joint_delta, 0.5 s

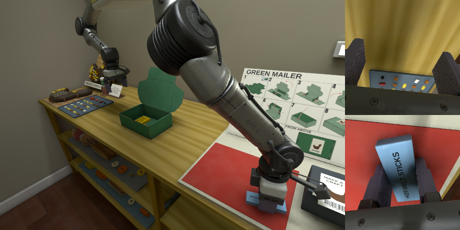R joints -28 42 1 60 61 -43 23, 102 -615 27, 0 0 -100, -81 -59 0, 34. L joints -33 53 -67 128 -14 -70 8, -43 224 183, 0 0 -100, -95 -30 0, 94. Torso joints 752. Base. Camera -263 -781 478, 44 78 -45, 85 -52 -7

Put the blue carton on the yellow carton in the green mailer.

R406527535648461471610498 L500500500500500500500501 B500500500
